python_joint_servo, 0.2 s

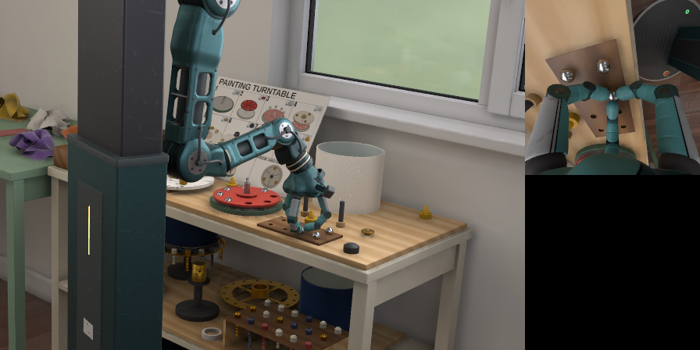R joints -8 -14 117 -25 -71 -141, 355 -8 808, 0 0 -100, -86 50 0, 13, tips 0 -14 137, 13 8 137, -13 8 137. Torso joints 719. Base. Camera -869 -1530 1449, 57 78 -25, 82 -57 6
arm.servo_j([-0.131, -0.240, 2.037, -0.432, -1.240, -2.458])
arm.gripper.move(0.013)
arm.move_thumb(0.000, -0.014, 0.137)
arm.move_index(0.013, 0.008, 0.137)
arm.move_middle(-0.013, 0.008, 0.137)
torso.move(0.719)
base.move(0.000, 0.000, 0.000)

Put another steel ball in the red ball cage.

arm.servo_j([-0.130, -0.240, 2.024, -0.433, -1.227, -2.452])
arm.gripper.move(0.000)
arm.move_thumb(0.000, -0.014, 0.136)
arm.move_index(0.010, 0.006, 0.135)
arm.move_middle(-0.011, 0.007, 0.135)
